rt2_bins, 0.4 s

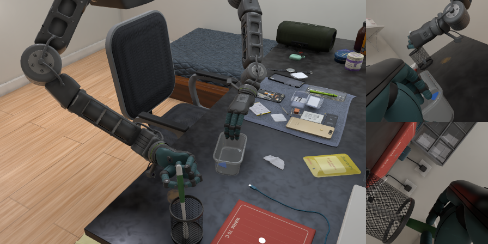R 445 -546 884, 41 -90 10, 90 42 9, 5, tips 17 32 106, 18 59 109, 6 45 64, -11 43 57. L 449 -177 806, 2 -39 -92, 0 92 -39, 38, tips 15 -20 124, 21 -73 125, 3 -73 126, -12 -74 122. Base. Camera 725 -1093 1467, -37 75 -54, 90 43 -2

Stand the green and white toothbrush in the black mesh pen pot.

0 128 128 128 128 128 128 188 127 120 128 126 139 127 128 128 133 128 127 132 126 130 154 128 128 128 154 128 128 128 128 128 128 128 128 128 128 128 128 128 128 128
